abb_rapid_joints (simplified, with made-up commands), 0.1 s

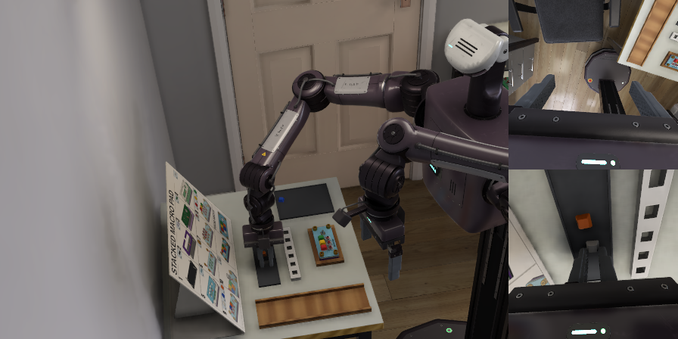R joints 78 47 -105 81 -58 2 49, 523 -251 22, 5 16 -99, -96 27 0, 14. L joints 161 35 -130 112 -81 52 151, 403 193 442, 0 0 -100, 0 -100 0, 110. Torso joints 774. Base. Camera 877 1077 1532, -20 -74 -65, -94 33 -9
T_ROB_R: MoveAbsJ [78.1,46.7,-105.1,80.6,-57.7,1.8,49.3], v10, fine, tool0;
T_ROB_R: g_MoveTo 14.3;
T_ROB_L: MoveAbsJ [160.9,35.2,-130.0,112.1,-80.6,52.4,150.7], v10, fine, tool0;
T_ROB_L: g_MoveTo 110.0;
Set_torso [773.9];
Set_base [0.0,0.0,0.0];

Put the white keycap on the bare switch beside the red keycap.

T_ROB_R: MoveAbsJ [78.3,46.8,-105.0,81.0,-58.0,1.8,49.5], v20, fine, tool0;
T_ROB_R: g_MoveTo 13.9;
Set_base [0.1,0.0,0.0];
